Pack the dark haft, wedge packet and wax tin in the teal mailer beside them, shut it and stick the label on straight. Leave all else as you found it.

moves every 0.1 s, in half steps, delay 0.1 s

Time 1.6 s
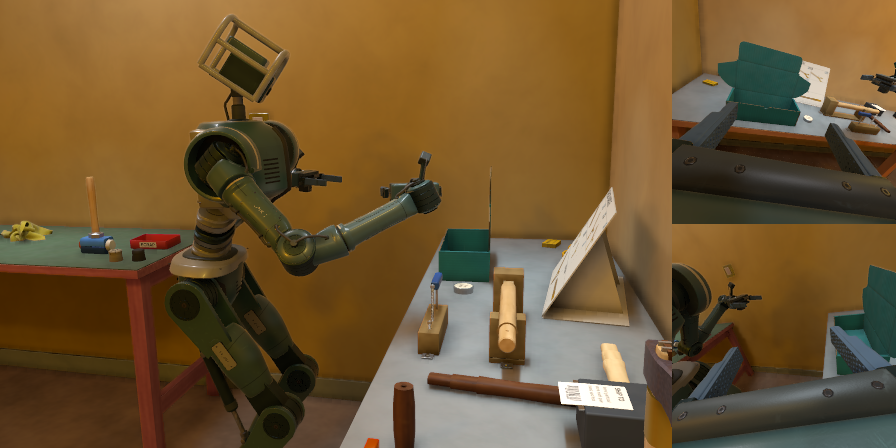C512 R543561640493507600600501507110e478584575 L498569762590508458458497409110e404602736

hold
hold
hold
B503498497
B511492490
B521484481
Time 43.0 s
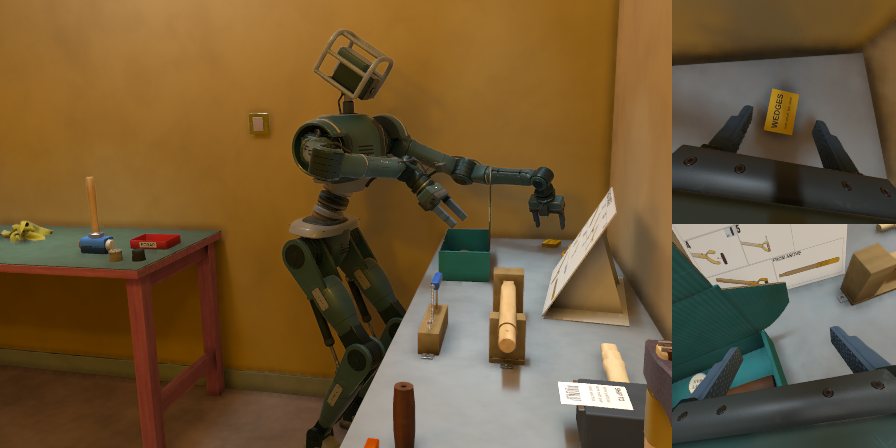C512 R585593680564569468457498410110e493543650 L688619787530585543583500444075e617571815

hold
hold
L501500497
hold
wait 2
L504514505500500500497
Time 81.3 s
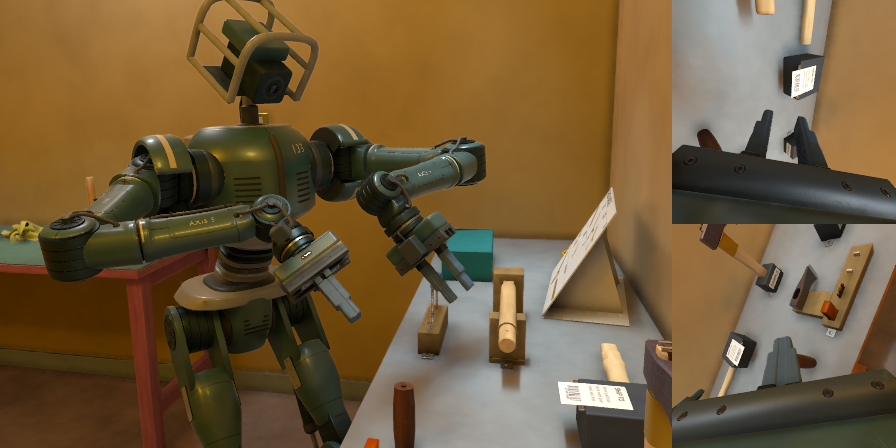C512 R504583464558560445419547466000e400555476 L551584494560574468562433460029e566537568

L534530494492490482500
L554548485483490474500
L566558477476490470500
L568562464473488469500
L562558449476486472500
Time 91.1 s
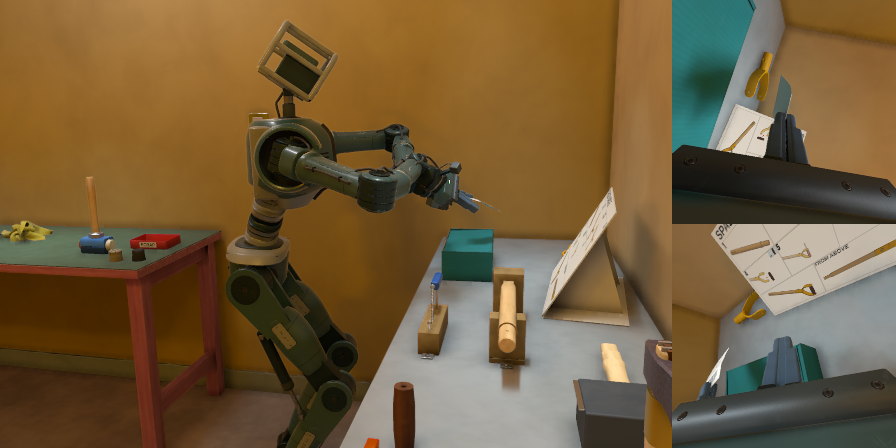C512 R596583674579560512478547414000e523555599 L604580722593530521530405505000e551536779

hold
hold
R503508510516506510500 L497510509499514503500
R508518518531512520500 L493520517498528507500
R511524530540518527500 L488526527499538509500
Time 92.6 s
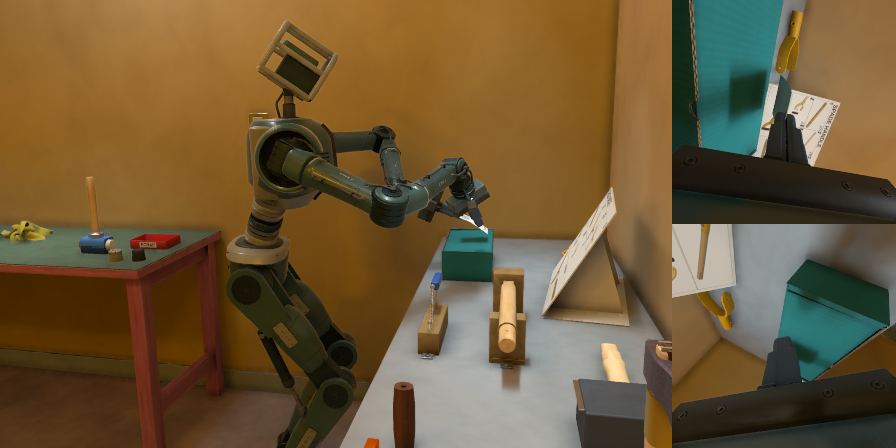C512 R602598693539581544412547492000e531567614 L599596730590537478536407491000e541539807

R508524533528530548500
R509520529524526543500
R507516521518520532500
R504510511510510518500
R501502504
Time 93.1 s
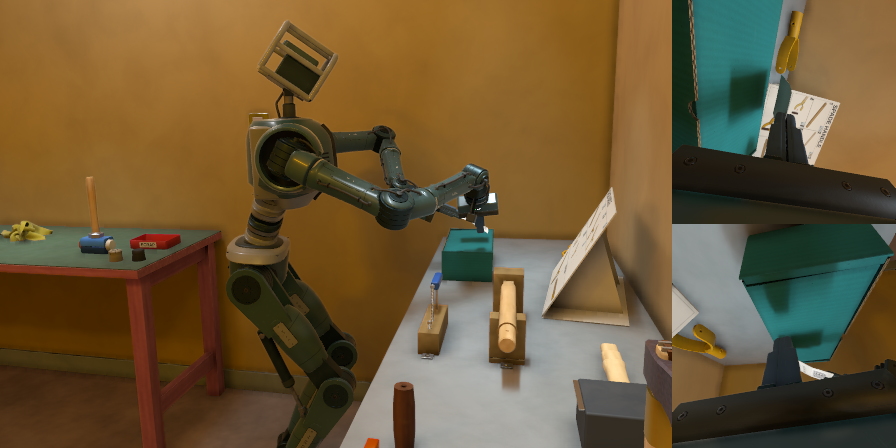C512 R604604700519581556403507522000e535570626 L599596729590537478536407491000e541539807

hold
hold
hold
hold
R503504518 L498516501
R509508541 L496534501501502502500
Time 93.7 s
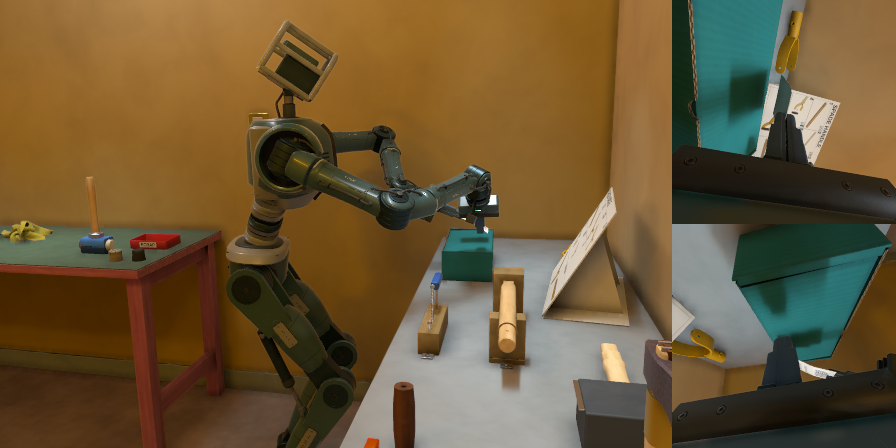C512 R605604701517581556403504524000e535570627 L599596729590537478536407491000e541539807

R513512569 L493546504500502508500
R516516585500502500500 L492546507503500516500e503504495
R518518591 L487544506506500525500e506484492
R517520581 L487536504510500532500e507474489
R510526553 L490532501510500532500e507472487
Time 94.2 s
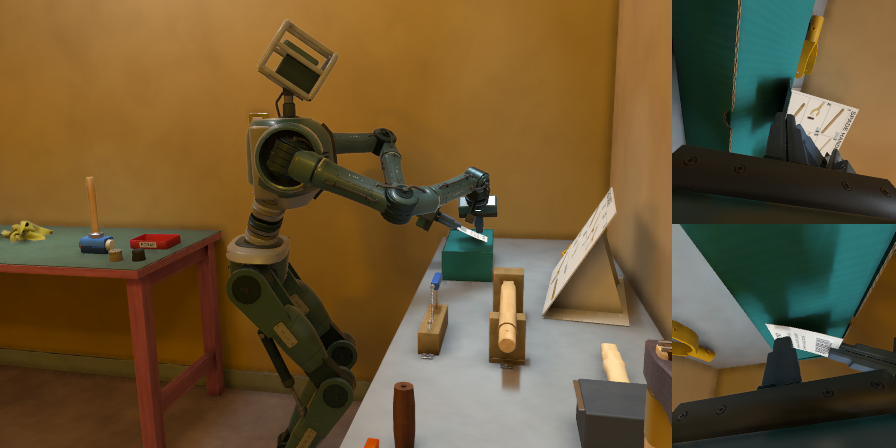C512 R608607719518581556403504524000e539569642 L597606730585547478546412489000e542540805

R506528525 L494524500506500527500
R502532506 L496516499503500518500
R501524502 L498504501
R499524503
R501524502
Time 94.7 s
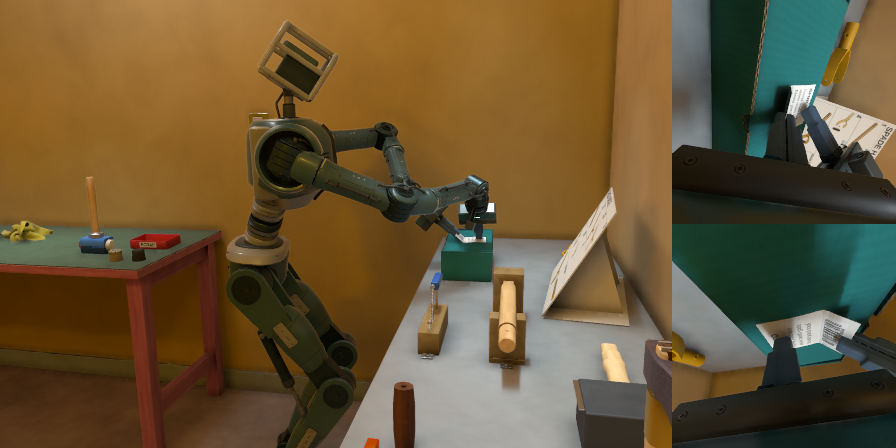C512 R610614726518581556403505524000e540571651 L596611731574564481562423484000e543536803

R501524502
hold
hold
L500504500501502502510
R501522502
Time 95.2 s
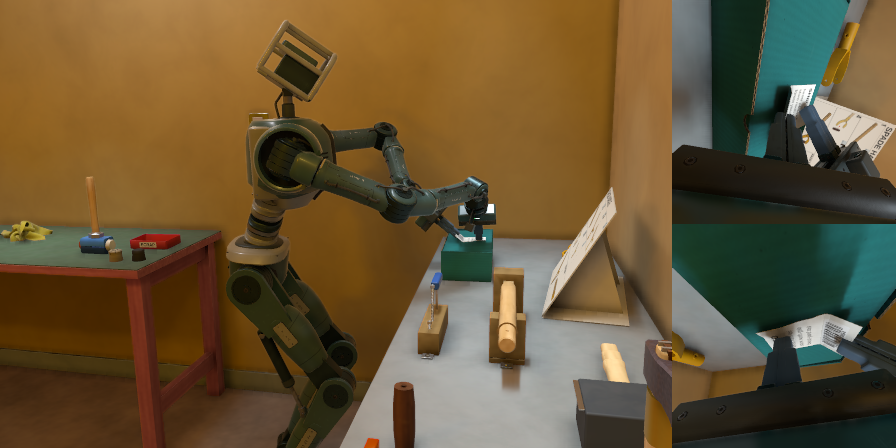C512 R610614726519580557403505524000e539571651 L596611731575564481562423485000e543536803

hold
hold
hold
hold
L500502500
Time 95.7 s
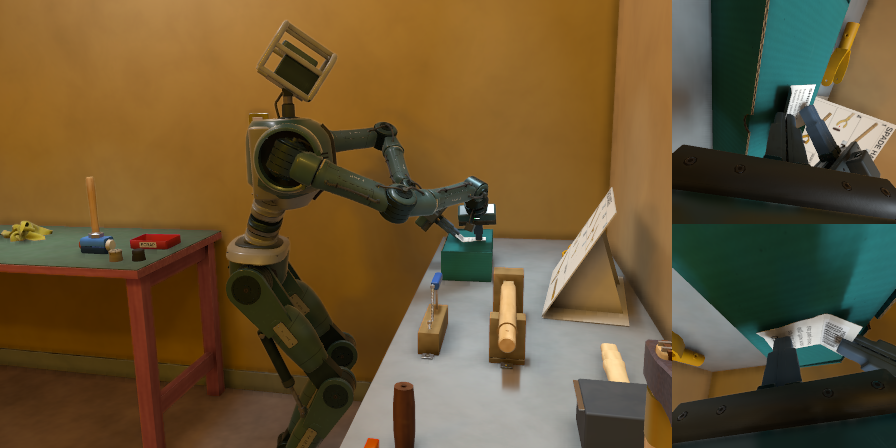C512 R610614726519580557403505524000e539571651 L596611731574564481562423484003e543536803

L500498500500500500500
L494494502
L485484505
R501510502 L472470511
R500492500 L452456515500500500503
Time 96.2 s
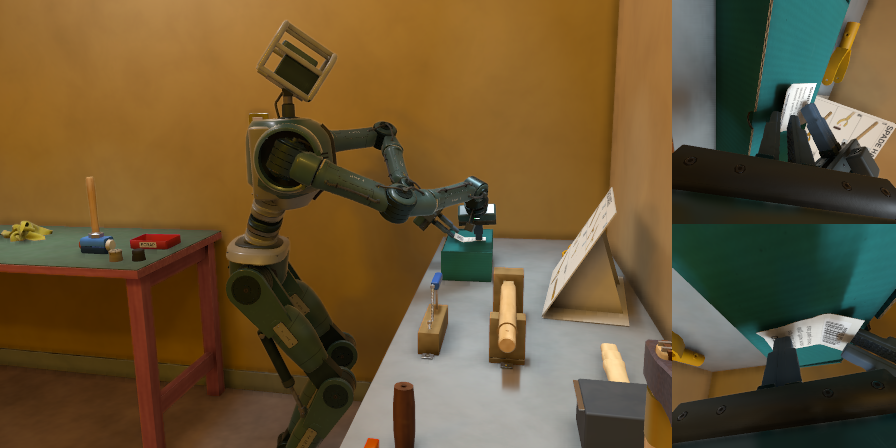C512 R610614726519580557403505524000e539571651 L594610731574564481562423484010e543535804

R485480505e503490484 L436444518500500500525
R456478512 L426436519
R449496512 L432442517500500500524
R468522506 L450458514e477472522
R490530503 L471474509
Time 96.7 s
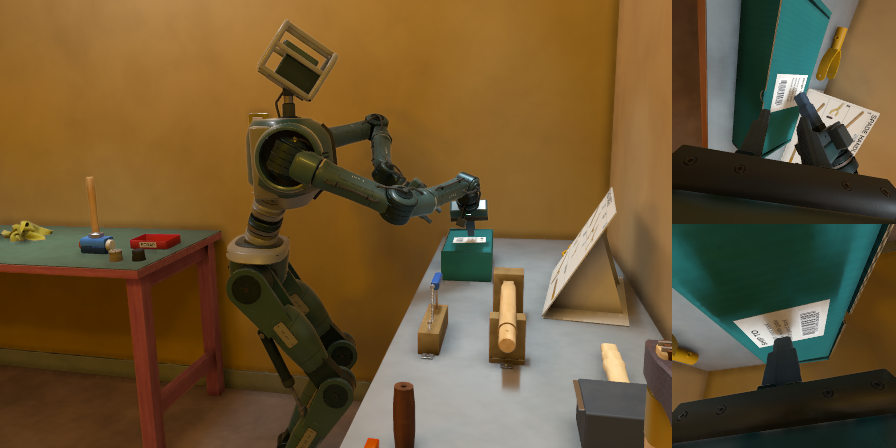C512 R603612728518581556403505524000e539572646 L577596735574564481562423484039e536528813

R496528501 L489490504
R500520500
R500522500
R500510500
R500488500
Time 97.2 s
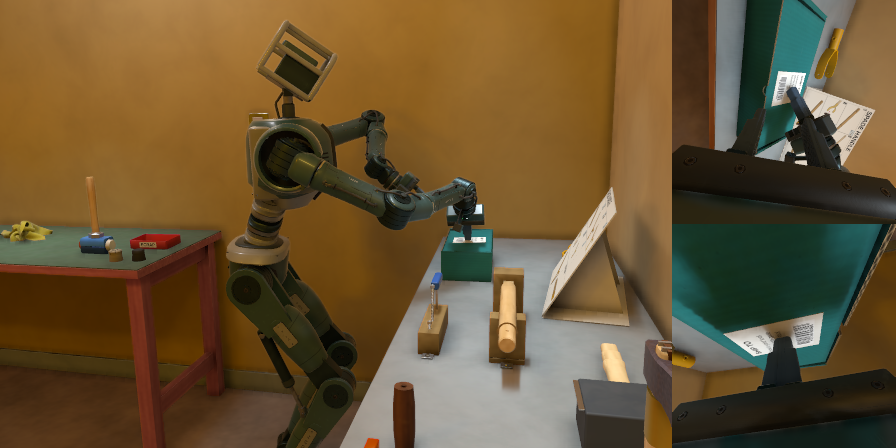C512 R601615728519580557403505525000e538574645 L573592736574564481562423484045e534525815

R487476504
R461476510
R455498510
R473520506
R490530503 L500500500
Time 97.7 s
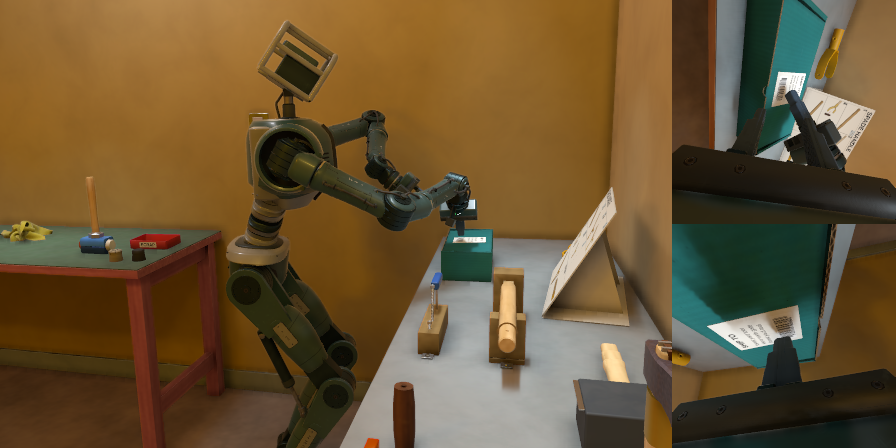C512 R595612730518581556403505525000e537575642 L573592736574564481562423484045e534525815

R498528501
R500522500
R500522500
R499512498
R498492492
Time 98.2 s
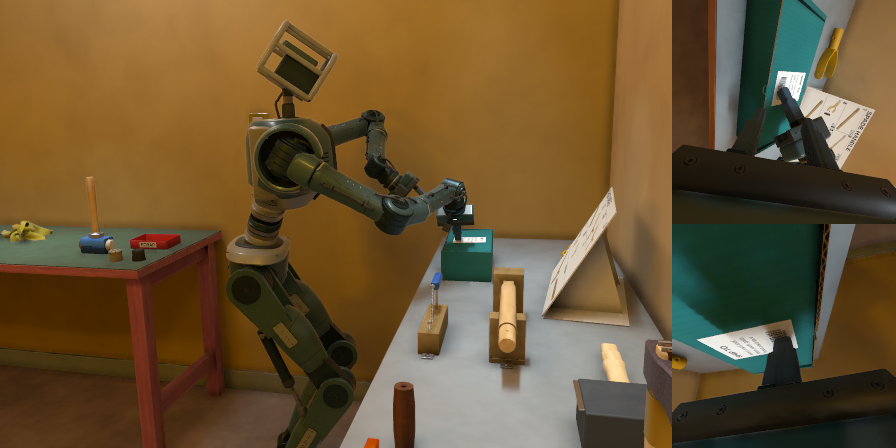C512 R594615730519580557403505525000e536577642 L573592736574564481562423484045e534525815

R493462483497500503513
R489426472e508468464
R482412462500500500532e508462453
R479412454
R479428460500500500524
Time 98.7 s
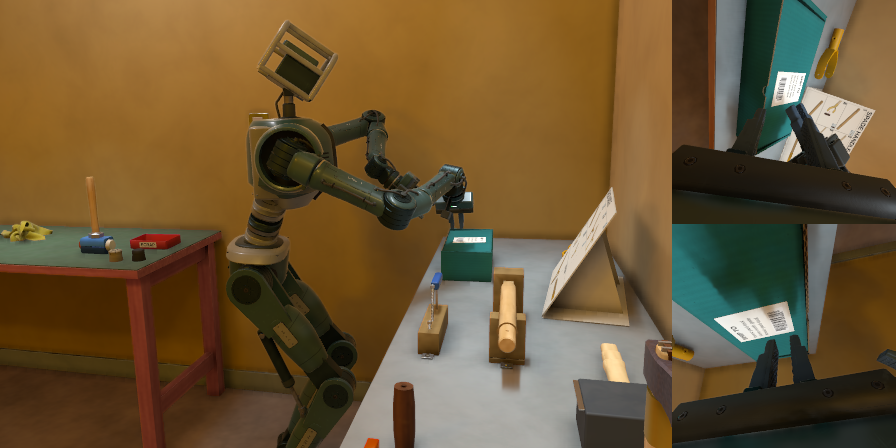C512 R591603724518581556403504525021e537572635 L573592736574564481562423484045e534525815

R484446469
R490468482
R498486492
hold
hold
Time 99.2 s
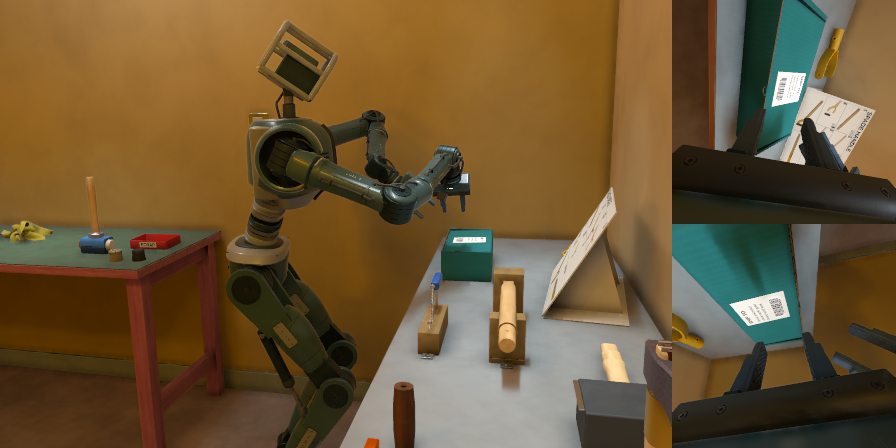C512 R588590717518581556403505525045e537567628 L573592736574564481562423484045e534525815

hold
hold
hold
hold
hold
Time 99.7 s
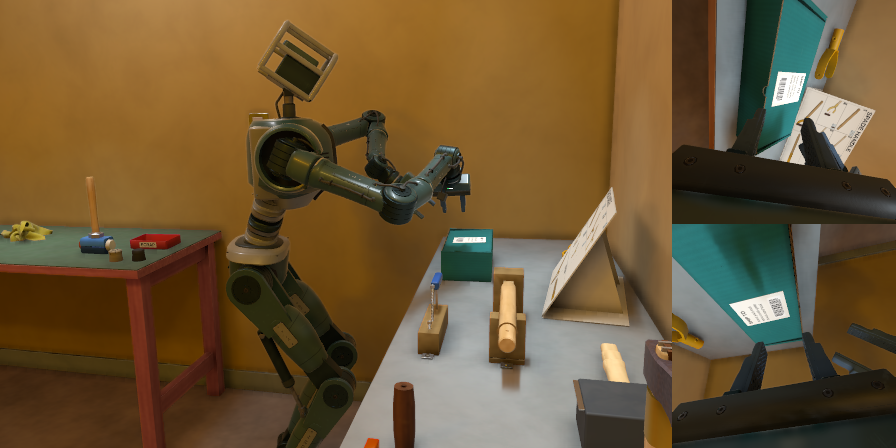C512 R588590718518581556403504525045e537567628 L573592736574564481562423484045e534525815

hold
hold
hold
hold
hold
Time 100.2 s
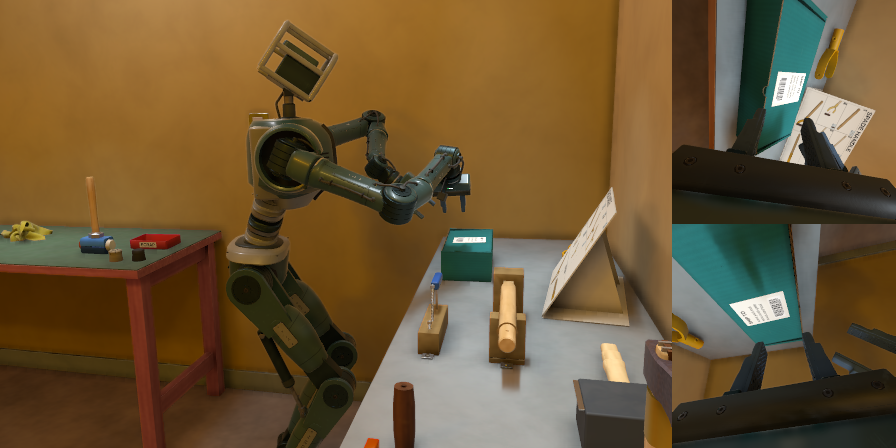C512 R588590718518581556403504525045e537567628 L573592736574564481562423484045e534525815

done
